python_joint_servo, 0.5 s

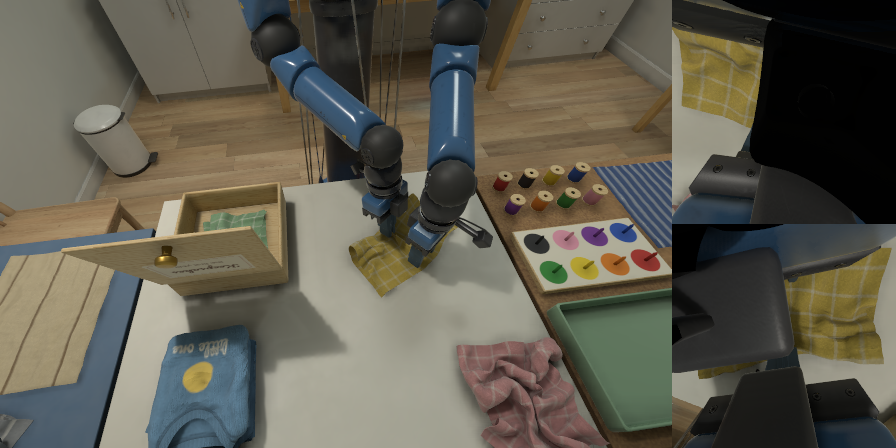R joints -34 6 76 1 -72 -6, 431 22 16, 14 11 -98, 63 -78 0, 2. L joints -17 17 61 1 -79 -124, 504 82 14, -1 -2 -100, -63 78 0, 40. Torso joints 789. Base. Camera 824 -124 609, -58 4 -81, 12 99 -4
right.servo_j([-0.586, 0.109, 1.322, 0.016, -1.254, -0.097])
right.gripper.move(0.002)
left.servo_j([-0.296, 0.303, 1.064, 0.019, -1.375, -2.172])
left.gripper.move(0.040)
torso.move(0.789)
base.move(0.000, 0.000, 0.000)

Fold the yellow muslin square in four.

right.servo_j([-0.585, 0.111, 1.314, 0.018, -1.251, -0.097])
left.servo_j([-0.292, 0.305, 1.055, 0.024, -1.372, -2.176])
left.gripper.move(0.025)
